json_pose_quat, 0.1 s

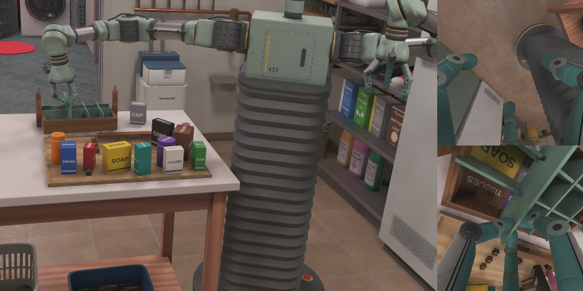R 150 -746 979, -9 16 -98, -48 86 18, 9, tips 0 -5 145, 14 10 146, -13 10 147. L 368 286 1214, 0 0 -100, 34 -94 0, 92, tips 0 53 146, 47 -27 147, -46 -27 147. Base. Camera 2045 -20 1648, -93 -9 -37, -13 99 8
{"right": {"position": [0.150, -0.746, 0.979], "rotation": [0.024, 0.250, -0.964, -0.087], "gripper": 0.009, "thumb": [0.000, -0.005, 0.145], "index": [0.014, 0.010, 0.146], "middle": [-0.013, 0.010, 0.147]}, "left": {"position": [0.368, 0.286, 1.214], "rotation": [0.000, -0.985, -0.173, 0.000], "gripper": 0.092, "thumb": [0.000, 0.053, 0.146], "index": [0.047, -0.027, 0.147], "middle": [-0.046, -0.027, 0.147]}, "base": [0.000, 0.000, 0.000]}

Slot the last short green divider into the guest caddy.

{"right": {"position": [0.150, -0.747, 0.975], "gripper": 0.000, "thumb": [0.000, 0.009, 0.136], "index": [0.011, 0.000, 0.143], "middle": [-0.011, 0.000, 0.144]}, "left": {"middle": [-0.047, -0.027, 0.147]}}
